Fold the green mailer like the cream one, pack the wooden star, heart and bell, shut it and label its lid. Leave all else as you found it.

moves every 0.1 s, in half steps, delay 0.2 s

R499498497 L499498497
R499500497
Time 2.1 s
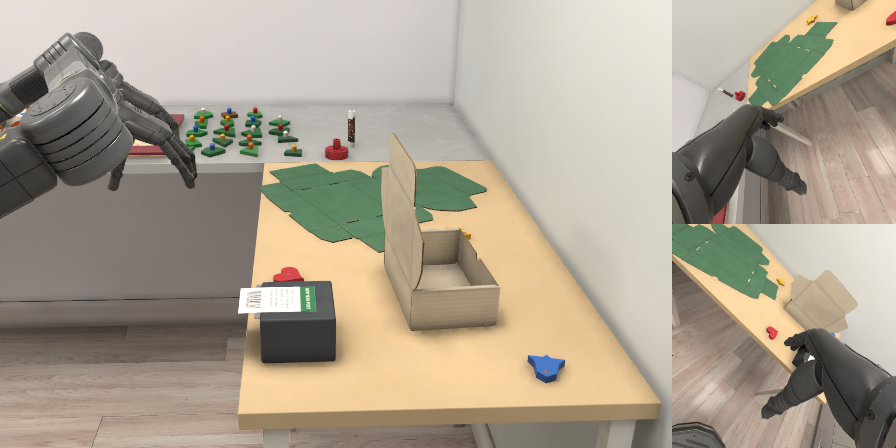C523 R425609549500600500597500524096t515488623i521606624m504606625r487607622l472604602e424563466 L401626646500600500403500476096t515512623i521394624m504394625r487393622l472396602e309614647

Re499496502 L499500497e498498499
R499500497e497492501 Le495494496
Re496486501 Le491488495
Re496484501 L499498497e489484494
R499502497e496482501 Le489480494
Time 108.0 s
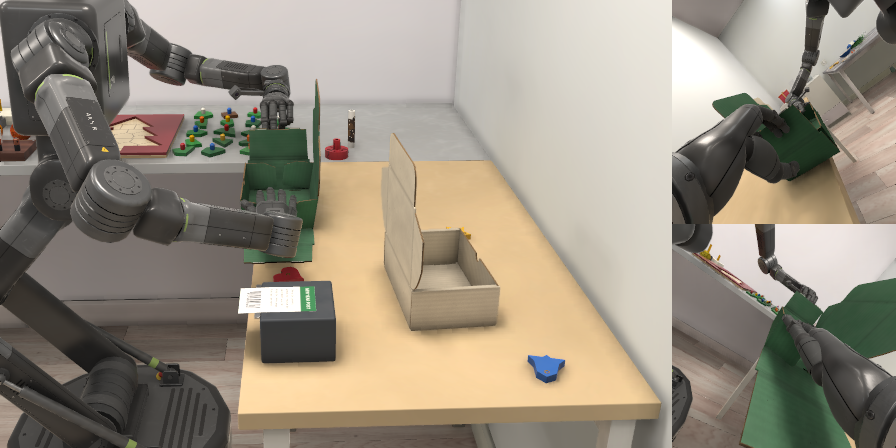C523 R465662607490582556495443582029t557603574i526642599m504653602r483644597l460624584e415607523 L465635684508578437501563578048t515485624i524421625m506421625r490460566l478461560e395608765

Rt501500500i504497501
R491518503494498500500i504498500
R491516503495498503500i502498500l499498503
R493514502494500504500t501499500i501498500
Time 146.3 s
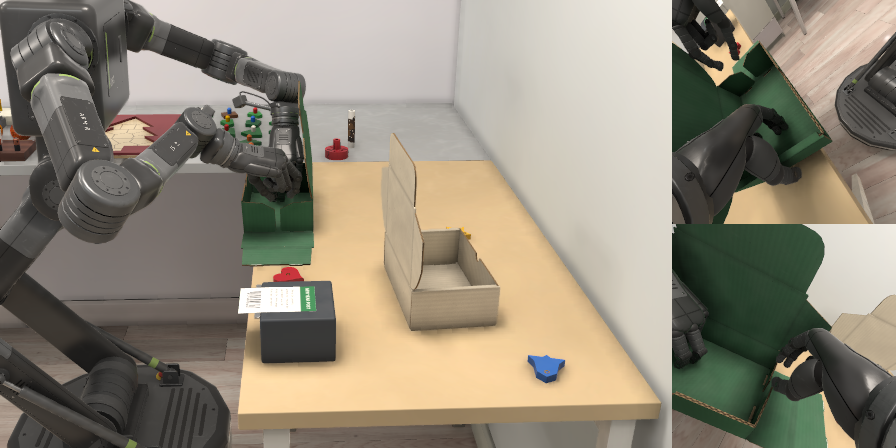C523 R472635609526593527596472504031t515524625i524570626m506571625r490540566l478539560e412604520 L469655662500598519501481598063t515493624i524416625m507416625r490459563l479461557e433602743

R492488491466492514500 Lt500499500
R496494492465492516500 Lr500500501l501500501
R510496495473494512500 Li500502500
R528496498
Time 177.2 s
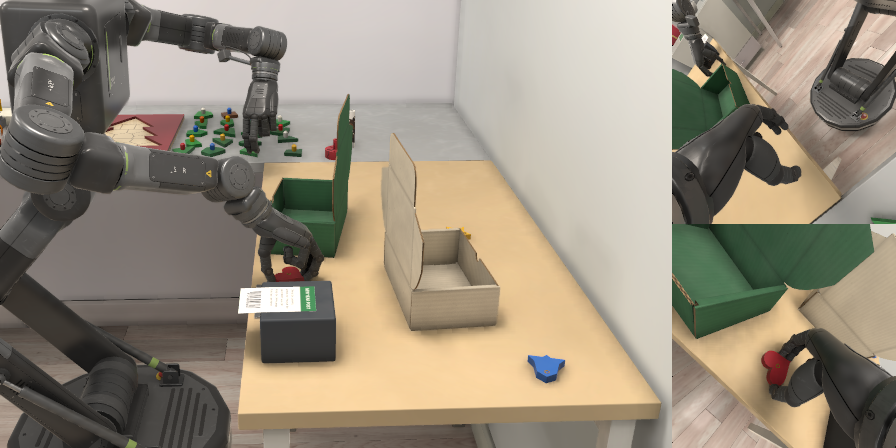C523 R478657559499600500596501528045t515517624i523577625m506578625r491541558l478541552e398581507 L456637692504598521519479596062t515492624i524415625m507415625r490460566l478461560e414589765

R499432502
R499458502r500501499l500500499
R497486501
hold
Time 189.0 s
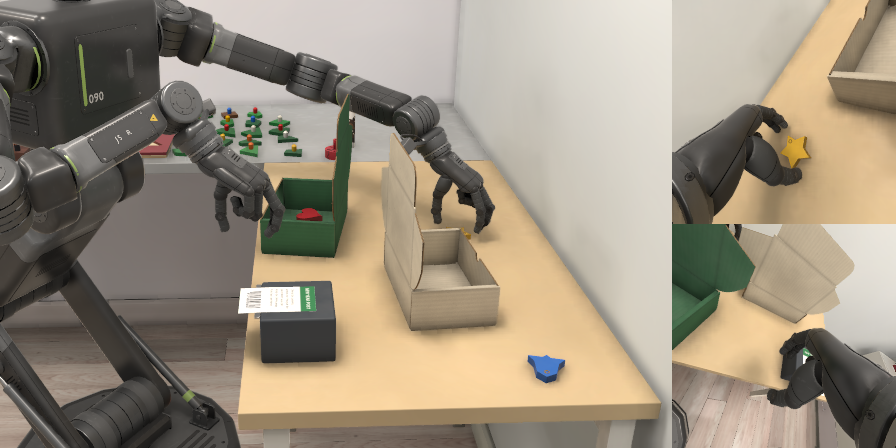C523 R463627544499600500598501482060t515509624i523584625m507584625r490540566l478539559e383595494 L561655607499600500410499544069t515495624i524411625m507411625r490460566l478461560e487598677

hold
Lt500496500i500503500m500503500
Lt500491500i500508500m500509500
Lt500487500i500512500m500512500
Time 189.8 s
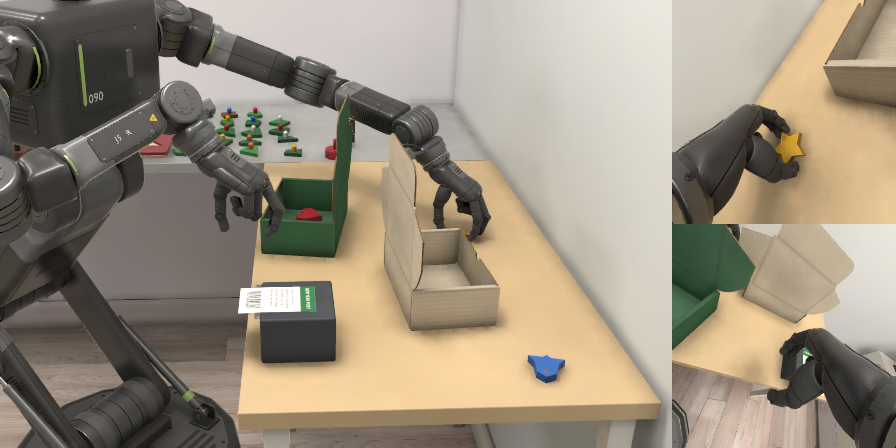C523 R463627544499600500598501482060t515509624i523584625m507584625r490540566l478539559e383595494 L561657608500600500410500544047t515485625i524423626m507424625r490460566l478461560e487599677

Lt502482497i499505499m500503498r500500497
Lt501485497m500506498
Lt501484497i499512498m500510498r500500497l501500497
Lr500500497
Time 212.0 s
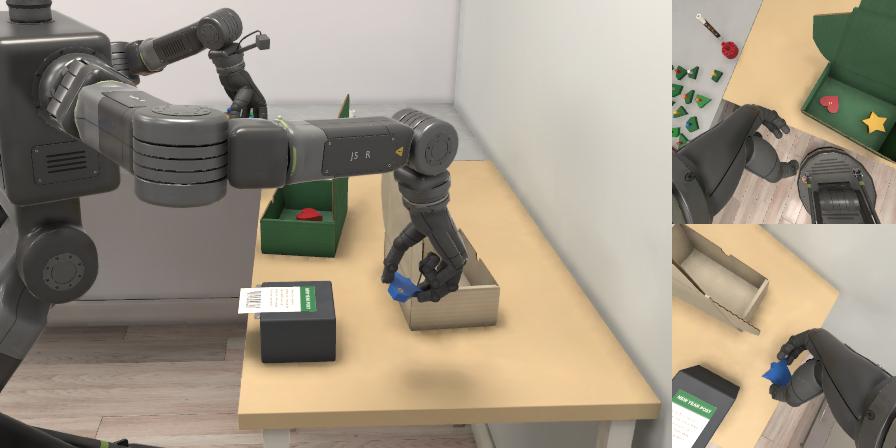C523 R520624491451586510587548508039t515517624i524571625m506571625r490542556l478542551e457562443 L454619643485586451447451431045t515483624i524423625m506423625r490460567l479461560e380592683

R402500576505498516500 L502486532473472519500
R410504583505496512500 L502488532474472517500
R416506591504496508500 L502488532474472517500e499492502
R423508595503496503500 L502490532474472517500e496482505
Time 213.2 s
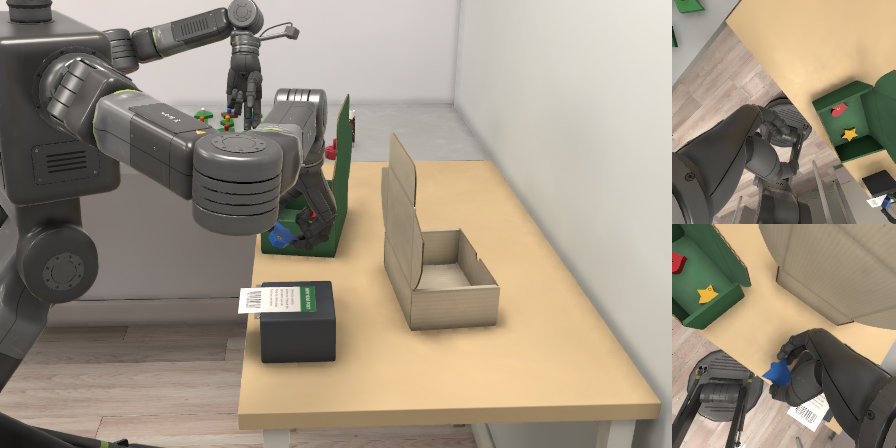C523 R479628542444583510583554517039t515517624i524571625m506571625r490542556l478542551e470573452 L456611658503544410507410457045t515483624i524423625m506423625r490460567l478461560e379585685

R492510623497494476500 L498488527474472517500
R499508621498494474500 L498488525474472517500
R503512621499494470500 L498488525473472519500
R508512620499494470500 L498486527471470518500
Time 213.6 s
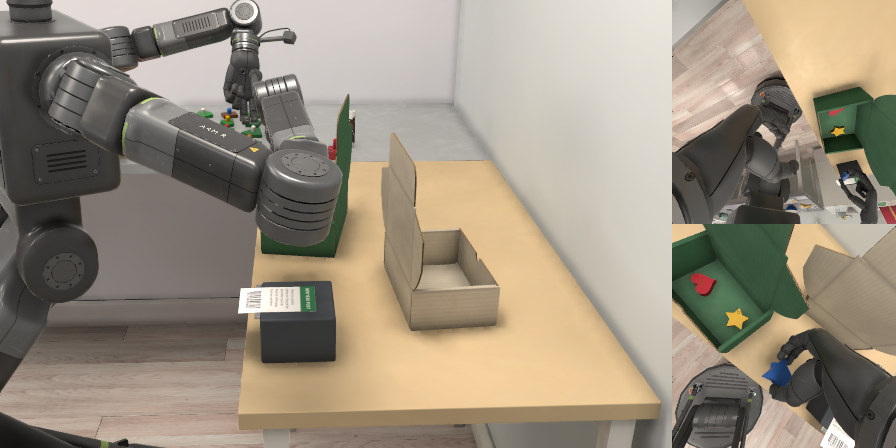C523 R477630565456590507589542521039t515517624i524571625m506571625r490542556l478542551e486587475 L457609663517529406524406475045t515483624i524423625m506423625r490460567l478461560e378584685

R513516618498494468500 L498486525473472519500
R515520616498496468500e512514632 L498486525474472517500
R518526613498496468500i497491499m501492498r500501499e504508623 L501486523474472517500
R523534610498496468500 L499486523474470517500
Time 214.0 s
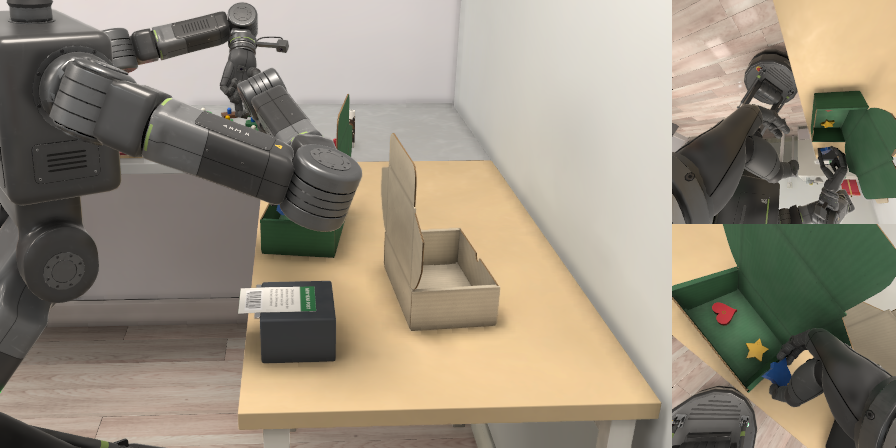C523 R480634591477597504595521524039t515517624i524571625m506571625r490542556l478542551e493595509 L457606669534513407539408501045t515483624i524423625m506423625r490460567l478461560e378585685

R524544600498494468500 L499488523473470519500
R524556588499494470500 L500486521476474517500
R520564561499496479500 L500490513484482512500
R514568536500498487500 L499492504492492504500
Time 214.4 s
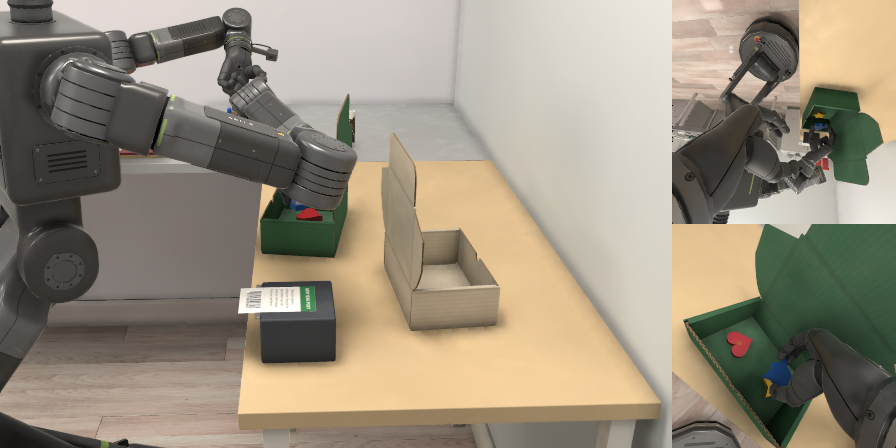C523 R485642611497600501596502527040t515517624i523572626m506572625r490543556l478542551e491597529 L458603675551502414547415525045t515483624i524423625m506423625r490460567l478461560e376587685

R506558513500500494500e487520515 L499496497
R502546501
R501532498
R499524497
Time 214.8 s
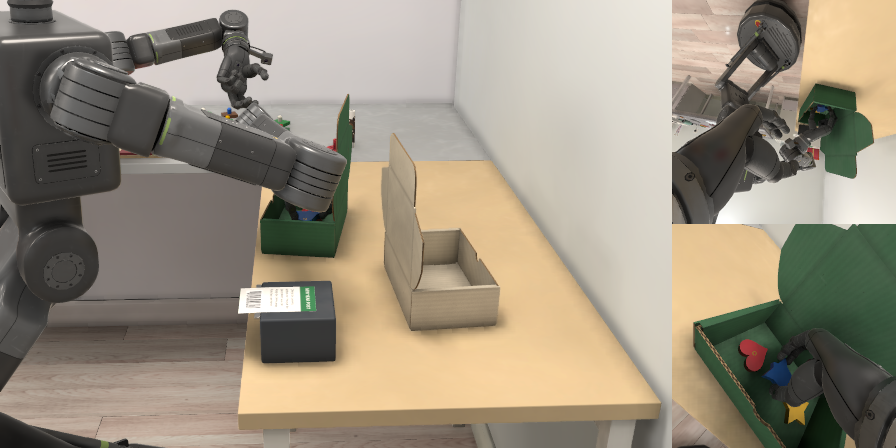C523 R487653616504600501596496527040t515517624i523572626m506572625r490543556l478542551e488601534 L458603676554500416547417530045t515483624i524423625m506423625r490460567l478461560e376587685

R501512498
hold
hold
hold
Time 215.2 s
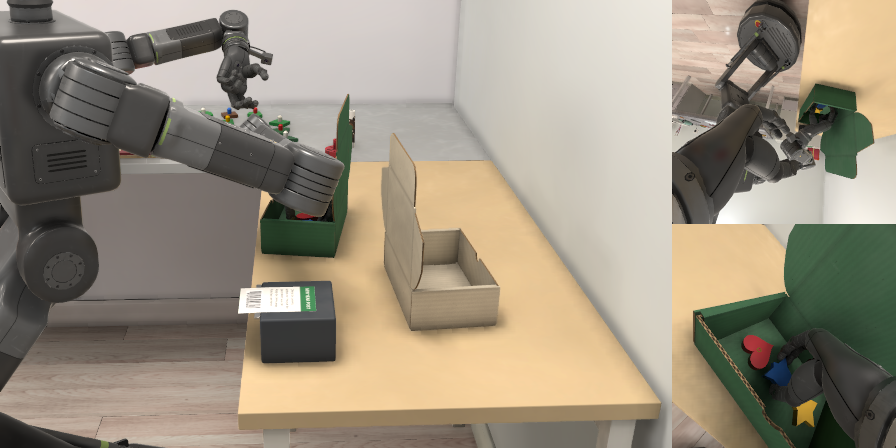C523 R487657616503600501596496527040t515517624i523572626m506572625r490543556l478542551e487603534 L458603676554500416547417530045t515483624i524423625m506423625r490460567l478461560e376587685

hold
L500498494
L501496492
hold
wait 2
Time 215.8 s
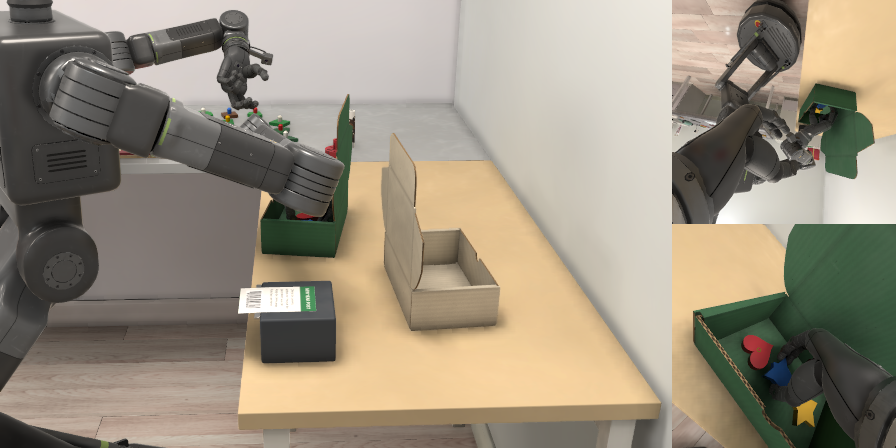C523 R487657616503600501596497527040t515517624i523572626m506572625r490543556l478542551e487603534 L458603675554500416547417530045t515483624i524423625m506423625r490460567l478461560e376587685

Rt500511498i499494498m501495498
Rt500503500i500498500m500499500
Rt500499500i500501500m500501500
Rt500499500i499502500m500501500
Rt500498500i499502500m500502500
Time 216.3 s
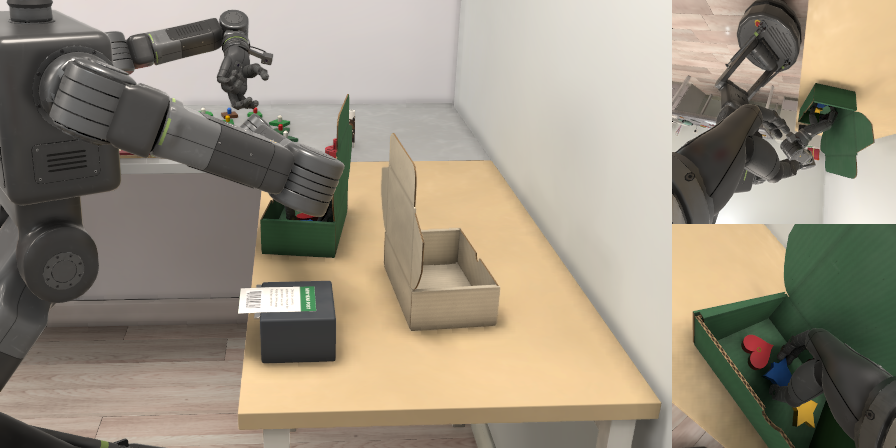C523 R487657616503600501596497527040t514517624i524572626m506572625r490543556l478542551e487603534 L458603675554500416547417530045t515483624i524423625m506423625r490460567l478461560e376587685

Rt500497500i500502500m500502500
Rt500494500i500508500m500507500r500499502l500499501
Rt501493500m500507500r500498506l500498504
Ri500505500m500504500r500499504l500499503
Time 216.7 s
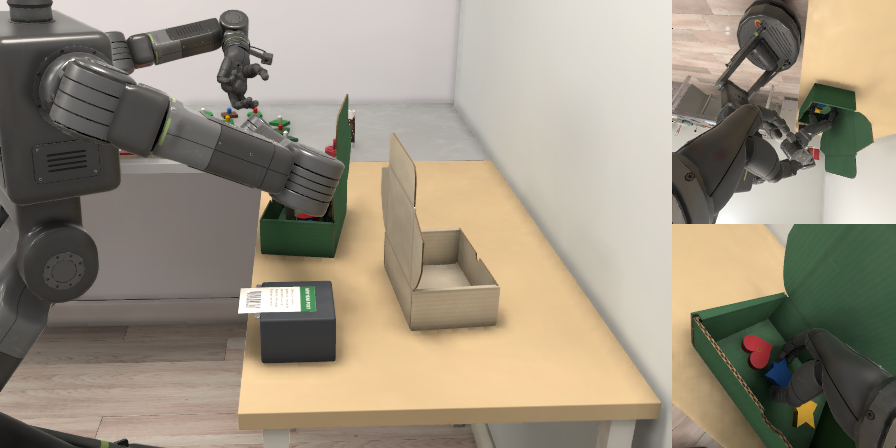C523 R487657616503600501596497527045t514515624i523575626m506575626r490543556l478542551e487603534 L458603675554500416547417530045t515483624i524423625m506423625r490460567l478461560e376587685

Rt501496500i500500499r500497504l501499505
R499490497r500498503l501499504
R499468497r500499503l501499504
R499440497t500505500i500496500m500496500r500501504
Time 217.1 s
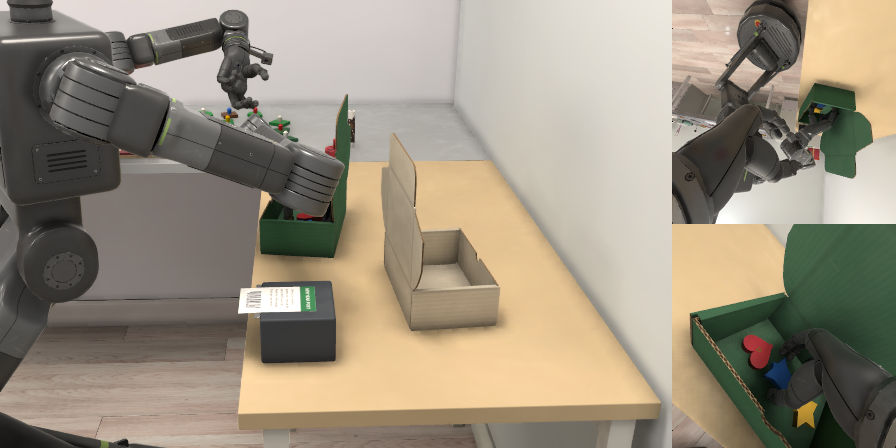C523 R487657616503600501596497527056t515510624i524582626m506581626r490541561l478540555e487603534 L458603675554500416547417530045t515483624i524423625m506423625r490460567l478461560e376587685

R496412499t500512500i500495500m500495500e515460507
R487396500m500495500l500500501e517454514
R470390503t500504500i500496500m500496500e510454526
R448404504i500499500m500499500e503464537
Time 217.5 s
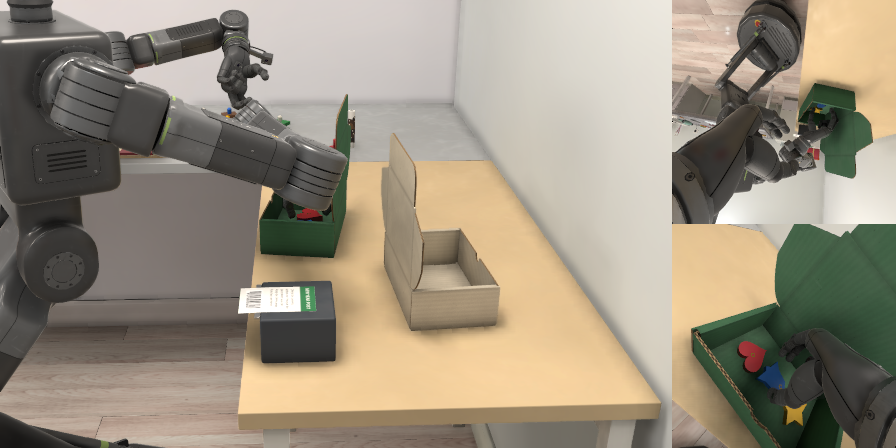C523 R487645616503600501596496527046t515516624i523577625m506577626r490540566l479539559e489596535 L458602675554500416547417530045t515483624i524423625m506423625r490460567l478461560e376587685

R425424503t500512498i500494499m500493498r500500498l500500499e500456544
R421452498t500502500i500498500m500499500r499500500l501500500e500450544
R447476496t500507499i500496500m500496499r500500499l500500499e498462531
R478490495t500496501i500501501m500502501r500500501l500500501
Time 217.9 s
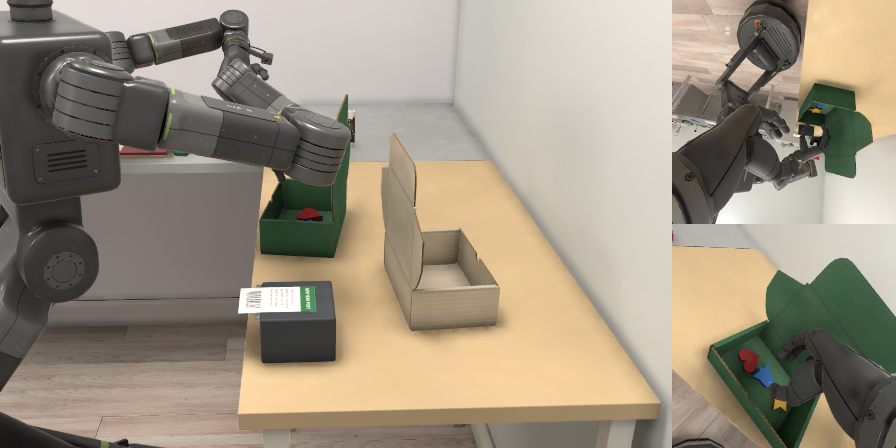C523 R478630617503600501596496527038t515521624i523574625m506573625r490540566l479539560e490591540 L458603675554500416547417530045t515483624i524423625m506423625r490460567l478461560e376587685

hold
Ri500502500
hold
hold
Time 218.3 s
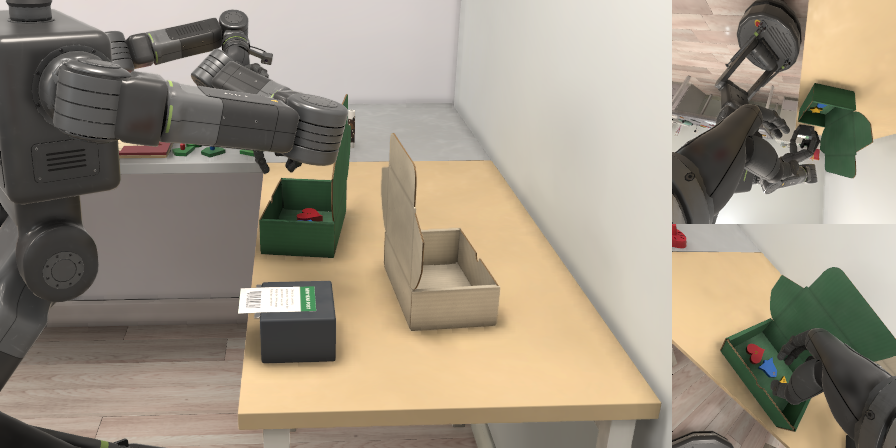C523 R472627617504600501596496527036t515522624i523572625m506572625r490540566l479539560e490586544 L458603675554500416547417530045t515483624i524423625m506423625r490460567l478461560e376587685

hold
R499500496
hold
R499500496
hold
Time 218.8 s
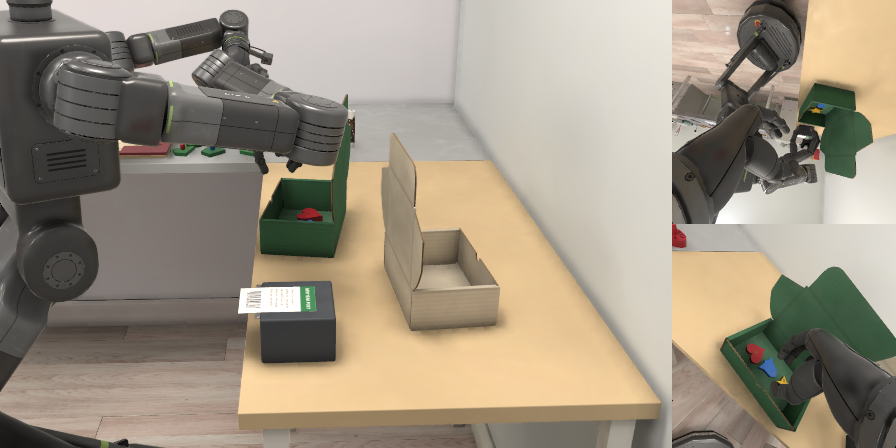C523 R472627617503600501596497527037t515521625i524573625m506573625r490540566l479539560e490586544 L458603675554500416547417530045t515483624i524423625m506423625r490460567l478461560e376587685

hold
B500501499
B501506492
B502515480
B504525466
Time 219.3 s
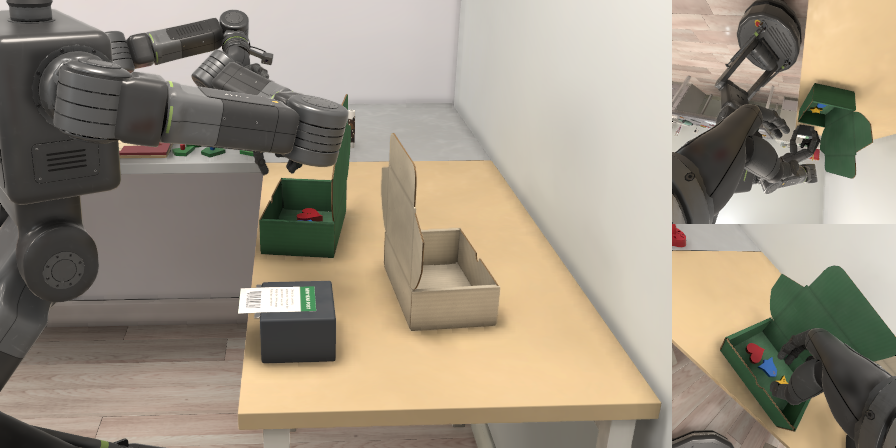C523 R472627616503600501596497527037t515521625i524573625m506573625r490540566l479539560e489586544 L459602675553500415547417529045t515483624i524423625m506423625r490460567l478461560e376587686

B506534454
B508541444
B509548435
B510553428
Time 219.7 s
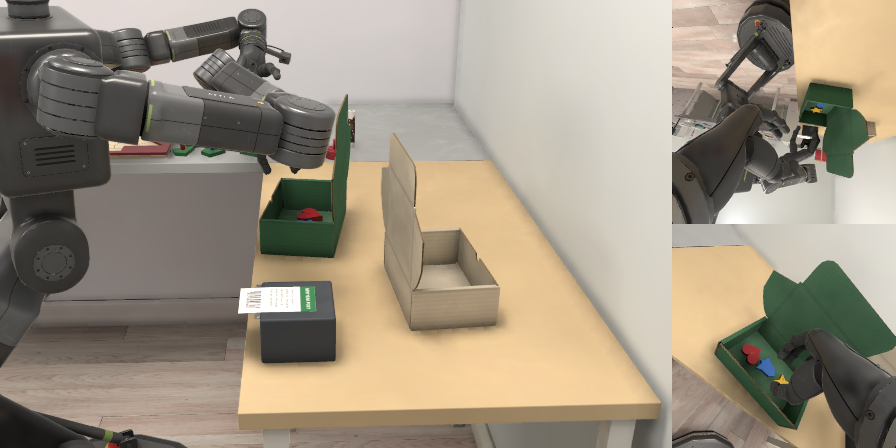C523 R474627617503600500599497515037t515521625i524573625m506573625r490540566l479539560e482586543 L468602676542500409551417523045t515483624i524423625m506423625r490460567l478461560e387587697

B512557423
B513558420
B512558420
B512558421
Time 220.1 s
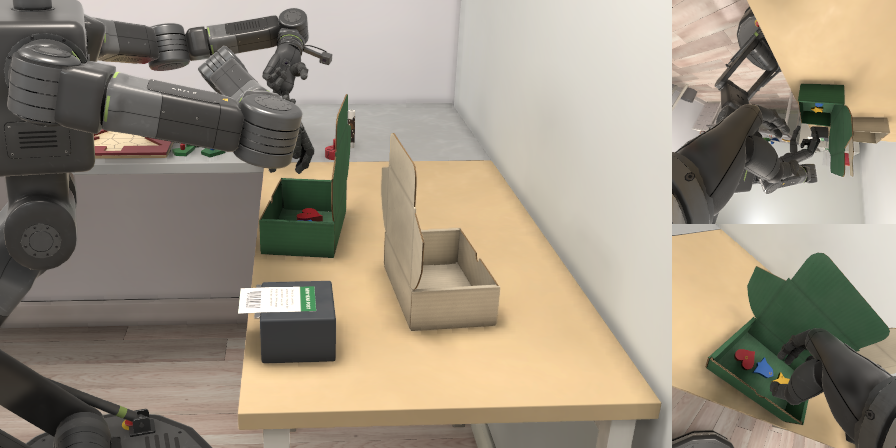C523 R476627618504600500600496496037t515521625i524573625m506573625r490540566l479539560e472586543 L481602678525500403554417514045t515483624i524423625m506423625r490460567l478461560e404587711

B512556424
B511551430
B508544439
B507538447
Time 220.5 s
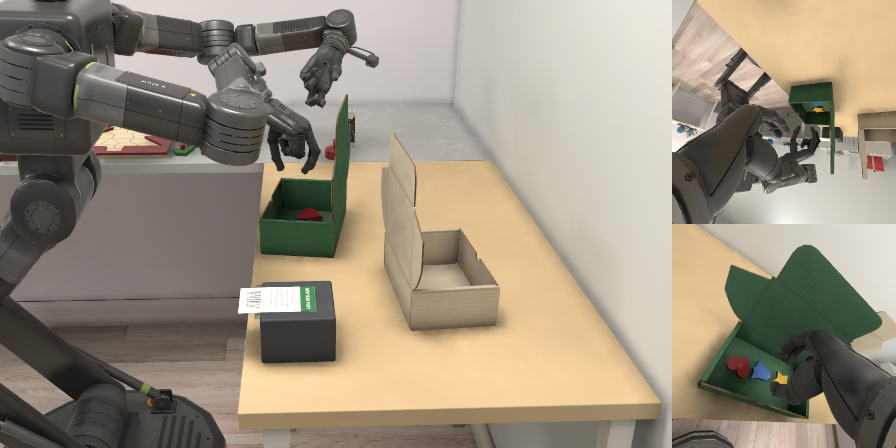C523 R480627619503600499596496472037t515521625i524573625m506573625r490540566l479539560e456586547 L500603675500500400556417500045t515483624i524423625m506423625r490460567l478461560e436587727

B505529460
B504521472
B501511485
hold
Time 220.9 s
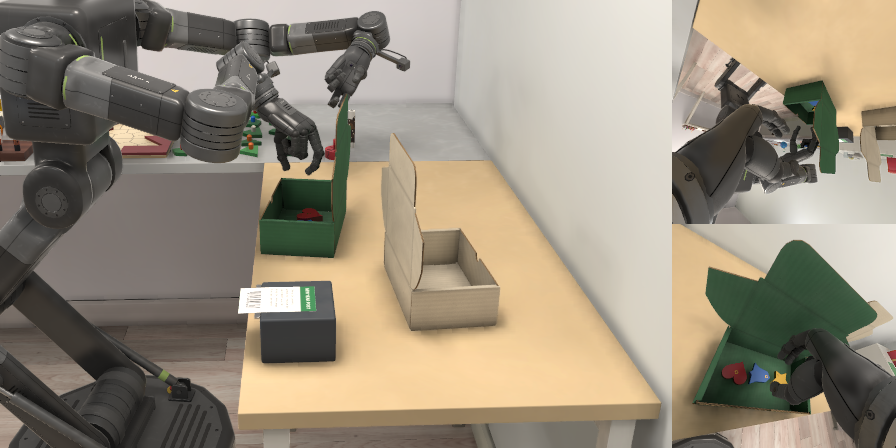C523 R482627618503600498592497461037t515521625i524573625m506573625r490540566l479539560e450586549 L508603672488500401555417493045t515483624i524423625m506423625r490460567l478461560e450587731

hold
hold
hold
hold
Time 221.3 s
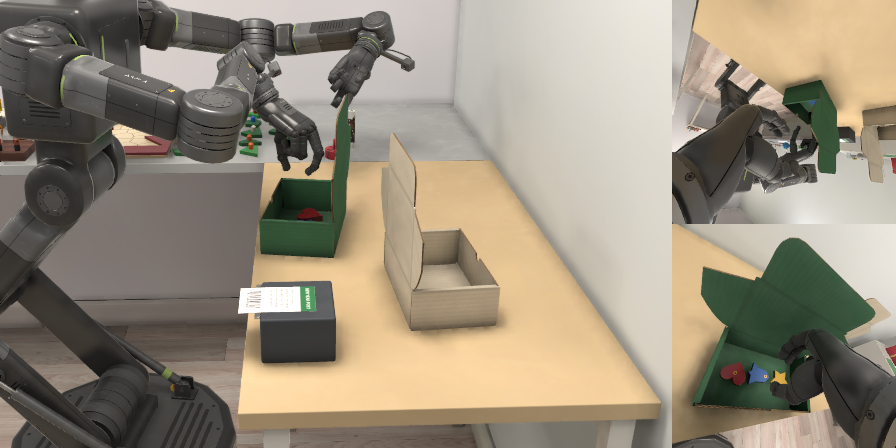C523 R482627617503600499591497459037t515521625i524573625m506573625r490540566l479539560e449586550 L509602670487500401555417492045t515483624i524423625m506423625r490460567l478461560e453587732

hold
hold
hold
hold
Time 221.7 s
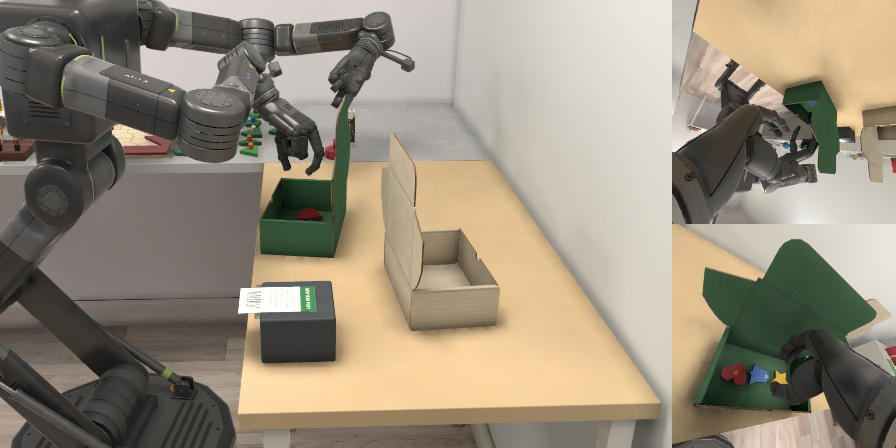C523 R482627618503600498591497459037t515521625i524573625m506573625r490540566l479539560e449586550 L509603671487500401555417493045t515483624i524423625m506423625r490460567l478461560e453587732

hold
hold
R495502496501484504500e499476483 L490498465
R494508494501470509500e495468465 L485500430
R491510489501460511500e488472452 L481502403
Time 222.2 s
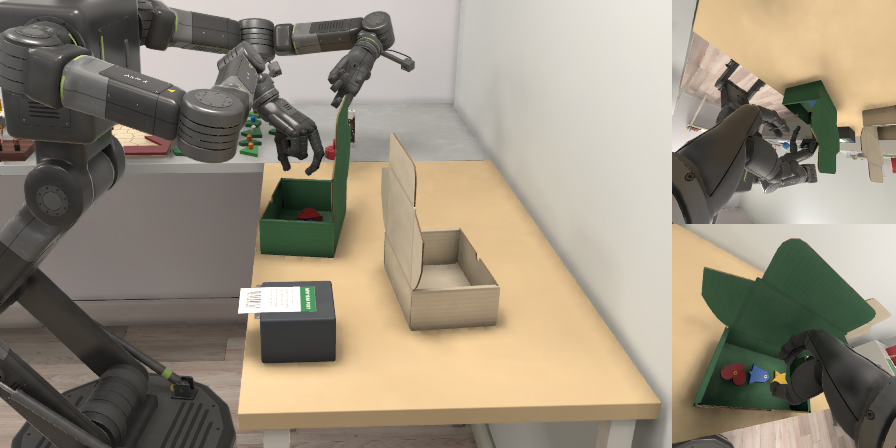C523 R482627618503600498591497459037t515521625i524573625m506573625r490540566l479539560e449585550 L509603671487500401555417493045t515483624i524423625m506423625r490460567l478461560e453587732

R492512487502458513500 L486504401
R490512491502458513500 L488506401
R492512491502458513500e480510464 L489508410
R492512493501458511500e479512466 L492504441
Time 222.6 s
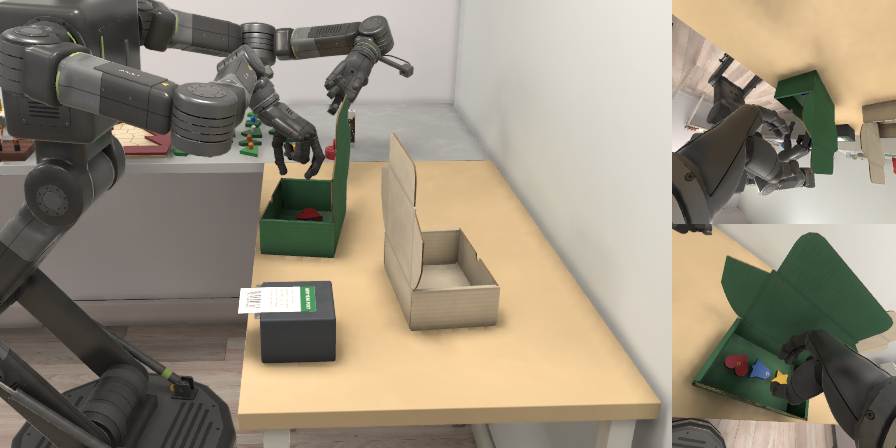C523 R481629616497600499598503480037t515521625i524573625m506573625r490540566l479539560e447582543 L507603656486500401555417492045t515483624i524423625m506423625r490460567l478461560e454589729

R492514491501458511500
R492528491501458511500
R494548492501462511500 L498498499
R498580493501470509500
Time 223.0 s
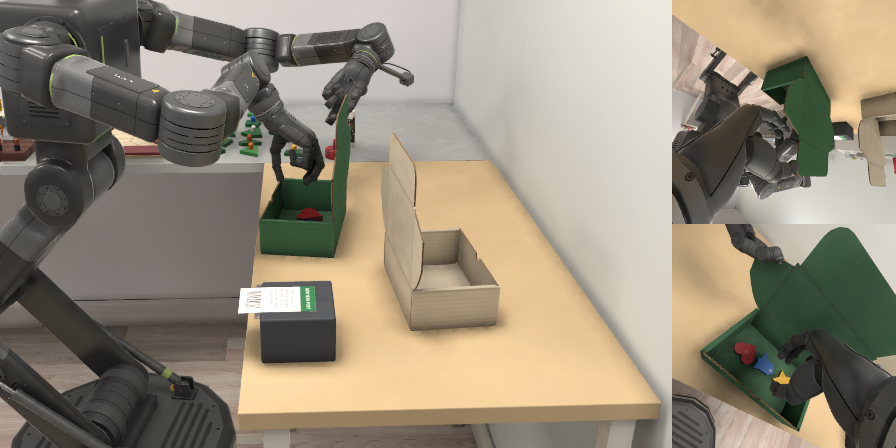C523 R479632615489599497599511508037t515521625i524573625m506573625r490540566l479539560e443583536 L506605644487500401555417492045t515483624i524423625m506423625r490460567l478461560e456591724

R504598495502480507500
R503588497
R501556498
R498530499e497512501
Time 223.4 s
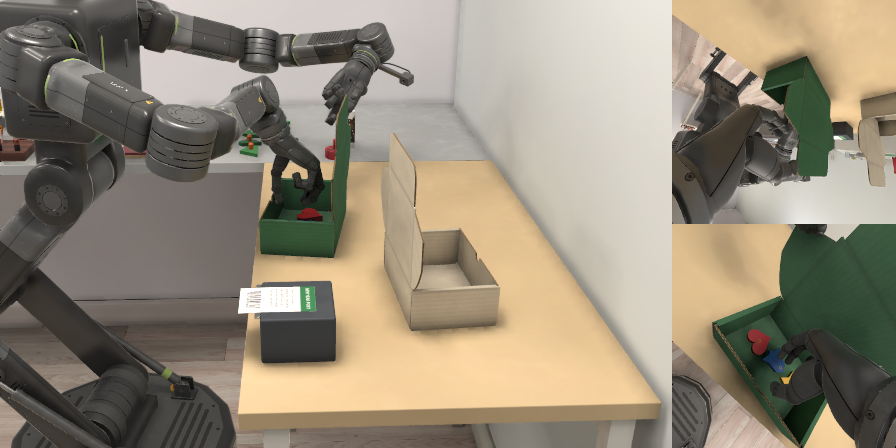C523 R479648614483598495594518529037t515521625i524573625m506573625r490540566l479539560e439591533 L506605644487500401555417493045t515483624i524423625m506423625r490460567l478461560e456591724

R496522499e499506502
R498514499
Rm501502500
hold
